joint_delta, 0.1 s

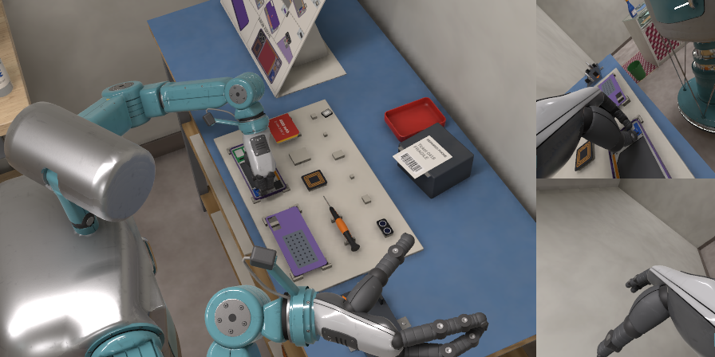R joints 4 103 62 124 47 -84 154, 439 -427 600, 98 15 15, 15 -99 -4, 96, tips 15 -12 123, 21 106 124, 4 106 125. L joints 49 51 -37 106 95 -85 -48, 432 220 27, -7 1 -100, -1 100 1, 0, tips 15 -36 123, 16 -57 124, 6 -45 64. Torso joints 260. Base. Camera 171 -765 1305, 17 61 -78, 92 -38 -9

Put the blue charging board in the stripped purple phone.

L500500500500499500499501t500502500i500498500m500502503
